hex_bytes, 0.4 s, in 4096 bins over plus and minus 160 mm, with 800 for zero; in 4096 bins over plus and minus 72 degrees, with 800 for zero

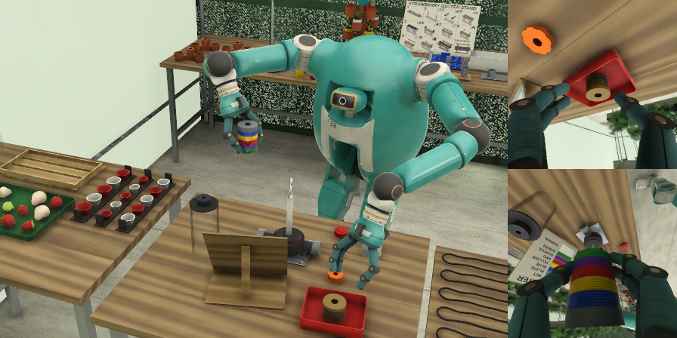R -16 695 1393, 33 88 -34, 71 0 70, 46, tips 0 -32 145, 12 32 147, -12 32 147. L 237 883 1057, -37 87 -32, 58 -5 -81, 65, tips 0 42 146, 12 -41 147, -12 -40 147. Base. Camera 975, 0 49 87, 100 -1 0

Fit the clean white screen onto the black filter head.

800800800800800800BFC800800800800800800800800800AC47016B09A8879ADE7A9800800800800800800800800800800800800
